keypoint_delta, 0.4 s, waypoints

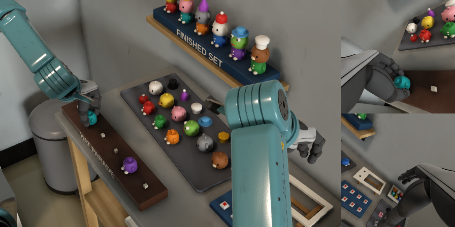R 187 582 518, 0 100 0, 82 0 57, 96, tips 15 -12 123, 21 106 124, 4 106 125. L -209 784 877, 0 100 0, -21 0 -98, 30, tips 15 -24 124, 24 -68 126, 7 -69 125. Base. Camera 832, 0 66 75, 100 0 0

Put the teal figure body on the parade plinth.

R500500500 L507497498496500480505500521t500510500i500489500m500489500
